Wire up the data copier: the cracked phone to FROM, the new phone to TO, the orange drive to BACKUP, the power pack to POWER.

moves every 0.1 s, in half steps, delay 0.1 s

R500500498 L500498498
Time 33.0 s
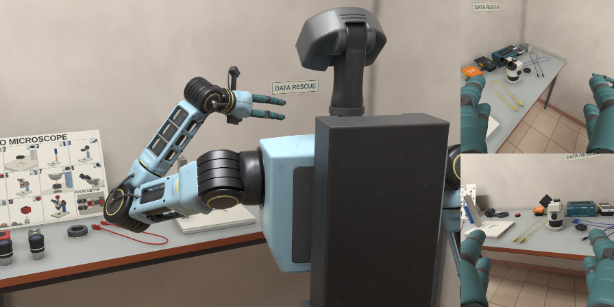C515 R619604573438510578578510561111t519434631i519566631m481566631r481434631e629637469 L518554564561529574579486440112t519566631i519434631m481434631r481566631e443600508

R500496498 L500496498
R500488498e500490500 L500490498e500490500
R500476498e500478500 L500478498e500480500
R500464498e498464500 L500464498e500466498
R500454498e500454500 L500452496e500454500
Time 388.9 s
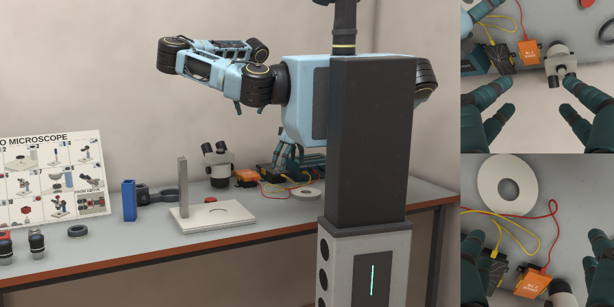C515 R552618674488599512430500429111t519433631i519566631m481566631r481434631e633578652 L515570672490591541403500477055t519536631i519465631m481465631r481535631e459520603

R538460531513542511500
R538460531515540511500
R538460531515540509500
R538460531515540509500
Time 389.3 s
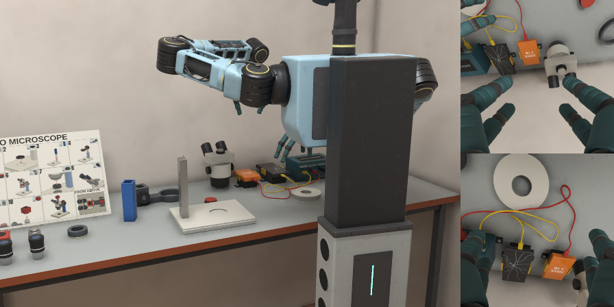C515 R557613679485597522417500445111t519434631i519566631m481566631r481434631e639577652 L515570672490591541403500477055t519536631i519465631m481465631r481535631e459520603

R538460531515542507500
R538460531515542507500
R538460531518542505500
R532464529516538505500
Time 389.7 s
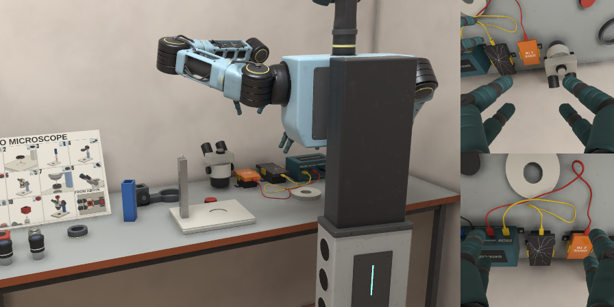C515 R564605686488593534405500468111t519434631i519566631m481566631r481434631e642577652 L515570672490591541403500477055t519536631i519465631m481465631r481535631e459520603

R526470522512530503500
R517480513508520501500
R511488507
hold
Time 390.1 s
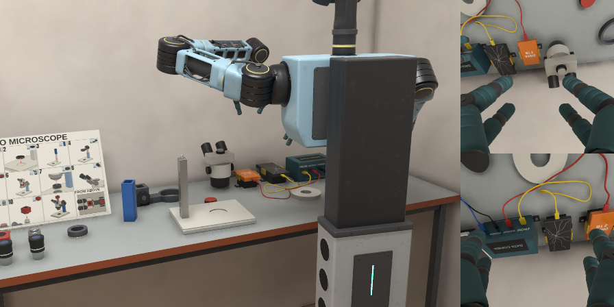C515 R568602689492591541402500481111t519434631i519566631m481566631r481434631e643576652 L515570672490591541403500477055t519536631i519465631m481465631r481535631e459520603

R502498498502502500500
hold
hold
hold
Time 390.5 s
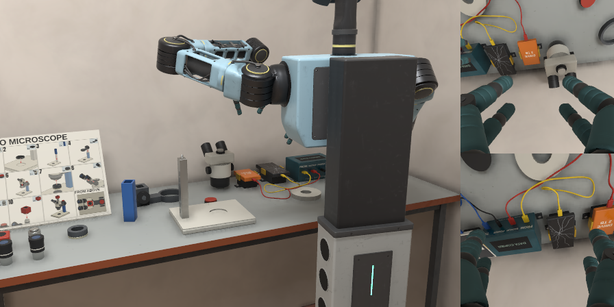C515 R568601689493591542401500483111t519434631i519566631m481566631r481434631e643576652 L515570672490591541403500477055t519536631i519465631m481465631r481535631e459520603

B500500501
B500502509
B500507523
B500512540
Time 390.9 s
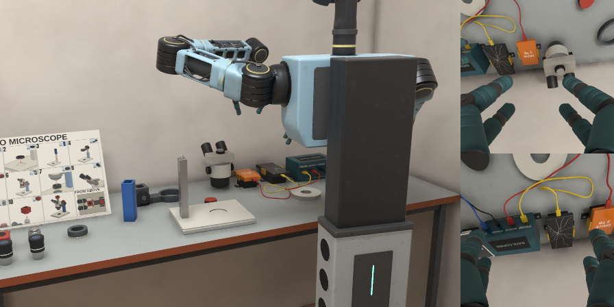C515 R564601689491591541402500480111t519434631i519566631m481566631r481434631e640576654 L512570670489591541403500474055t519536631i519465631m481465631r481535631e458520599

B500516555
B499518566
B499520572
B499521573
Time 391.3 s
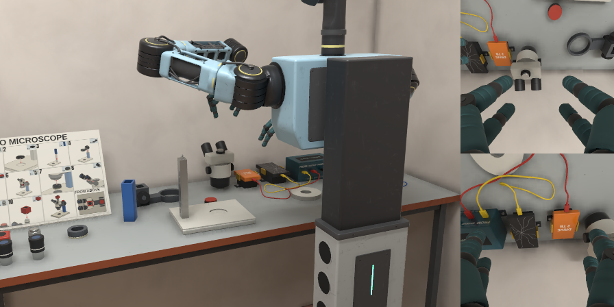C515 R535601682485591539407500463111t519434631i519566631m481566631r481434631e616576661 L487570655482591538409500458055t519536631i519465631m481465631r481535631e447520575

B499520570
B499517563
B500514551
B500510536
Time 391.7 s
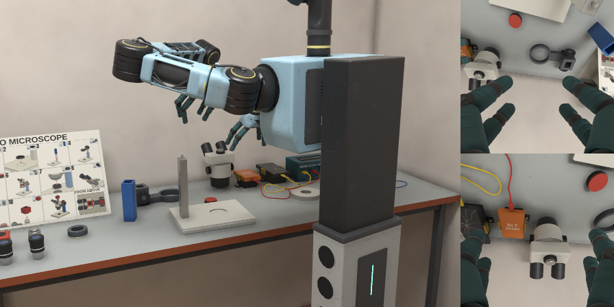C515 R508601670478591536415501447111t519434631i519566631m481566631r481434631e591576664 L465570634476591535418500442055t519536631i519465631m481465631r481535631e440520549

B500505518
hold
R506498502
hold
